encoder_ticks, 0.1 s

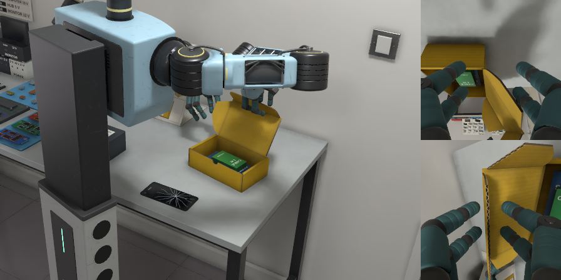R joints 94 46 -108 122 -128 69 83, 492 -127 216, 51 3 -86, -86 -5 -52, 25, tips 18 -20 131, 19 21 131, -19 20 131, -19 -20 131. L joints 48 43 -67 99 -99 62 48, 464 73 124, 3 -53 -85, 100 6 0, 59, tips 19 38 131, 19 -38 131, -19 -38 131, -19 38 131. Torso joints 791. Base. Camera -771 -1086 986, 64 59 -50, 70 -72 5
3115,2570,818,3438,590,2831,2995,25,18,-20,131,19,21,131,-19,20,131,-19,-20,131,2597,2542,1286,3171,919,2751,2592,59,19,38,131,19,-38,131,-19,-38,131,-19,38,131,791,0,0,2048

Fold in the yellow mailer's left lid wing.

3115,2571,818,3438,590,2831,2995,19,18,-15,131,19,15,131,-19,14,131,-19,-15,131,2597,2542,1287,3170,920,2751,2592,59,19,38,131,19,-38,131,-19,-38,131,-19,38,131,791,0,0,2048
